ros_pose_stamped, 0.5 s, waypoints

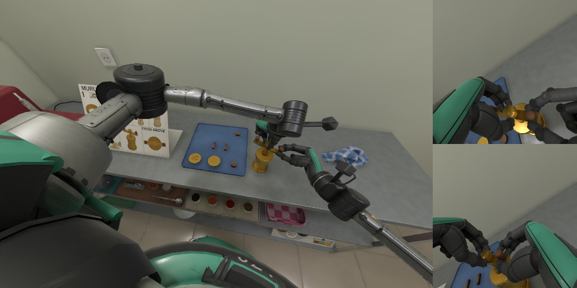R 479 -49 149, 24 92 -30, 97 -25 1, 10, tips 15 32 124, 24 56 125, 5 58 125, -10 43 55, -22 42 51. L 490 2 161, 0 0 -100, -94 -34 0, 17, tips 15 -29 124, 24 -62 125, 6 -59 125, -10 -41 58, -21 -40 53. Base. Head 23 46. Camera 101 32 561, 59 27 -76, 39 -92 -2
right_pose: {position: {x: 0.4786, y: -0.0491, z: 0.1488}, orientation: {x: -0.637, y: -0.495, z: -0.470, w: 0.359}}
right_gripper: {position: 0.0097}
right_thumb: {thumb_x: 0.0148, thumb_y: 0.0323, thumb_z: 0.1240}
right_index: {index_x: 0.0238, index_y: 0.0557, index_z: 0.1252}
right_middle: {middle_x: 0.0052, middle_y: 0.0583, middle_z: 0.1254}
right_ring: {ring_x: -0.0101, ring_y: 0.0433, ring_z: 0.0554}
right_little: {little_x: -0.0218, little_y: 0.0416, little_z: 0.0507}
left_pose: {position: {x: 0.4898, y: 0.0018, z: 0.1607}, orientation: {x: 0.817, y: -0.576, z: 0.000, w: 0.001}}
left_gripper: {position: 0.0167}
left_thumb: {thumb_x: 0.0146, thumb_y: -0.0288, thumb_z: 0.1239}
left_index: {index_x: 0.0240, index_y: -0.0620, index_z: 0.1249}
left_middle: {middle_x: 0.0064, middle_y: -0.0589, middle_z: 0.1245}
left_ring: {ring_x: -0.0099, ring_y: -0.0409, ring_z: 0.0577}
left_little: {little_x: -0.0215, little_y: -0.0397, little_z: 0.0527}
base: {forward: 0.0000, left: 0.0000, turn_left: 0.000}
head: {pan: 0.401, tilt: 0.800}

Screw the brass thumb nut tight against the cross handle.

right_pose: {position: {x: 0.4785, y: -0.0494, z: 0.1485}, orientation: {x: -0.637, y: -0.494, z: -0.469, w: 0.360}}
right_gripper: {position: 0.0000}
right_thumb: {thumb_x: 0.0170, thumb_y: 0.0542, thumb_z: 0.1160}
right_index: {index_x: 0.0215, index_y: 0.0455, index_z: 0.1215}
right_middle: {middle_x: 0.0054, middle_y: 0.0468, middle_z: 0.1205}
right_ring: {ring_x: -0.0102, ring_y: 0.0436, ring_z: 0.0552}
right_little: {little_x: -0.0214, little_y: 0.0415, little_z: 0.0507}
left_pose: {position: {x: 0.4905, y: 0.0015, z: 0.1594}, orientation: {x: 0.711, y: -0.703, z: 0.000, w: 0.000}}
left_gripper: {position: 0.0013}
left_thumb: {thumb_x: 0.0169, thumb_y: -0.0554, thumb_z: 0.1139}
left_index: {index_x: 0.0214, index_y: -0.0485, index_z: 0.1205}
left_middle: {middle_x: 0.0057, middle_y: -0.0479, middle_z: 0.1196}
left_ring: {ring_x: -0.0099, ring_y: -0.0434, ring_z: 0.0556}
left_little: {little_x: -0.0217, little_y: -0.0415, little_z: 0.0510}
base: {forward: 0.0000, left: -0.0001, turn_left: 0.000}
